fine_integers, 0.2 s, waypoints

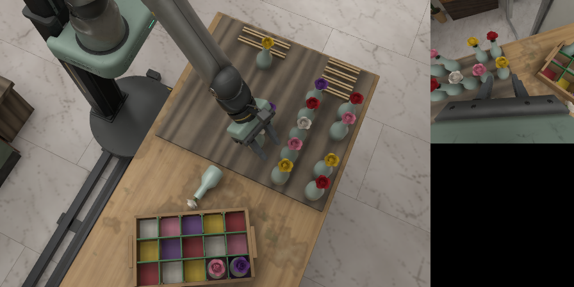R 652 -173 1012, 65 -18 -74, -27 -96 0, 42. Base. Camera 665 -517 1946, -14 30 -94, 91 42 0
65175,-17318,101221,28200,-3809,10846,4197,0,0,0

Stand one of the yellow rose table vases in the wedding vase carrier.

66706,-17768,99419,28200,-3811,10846,4197,2,-15,0
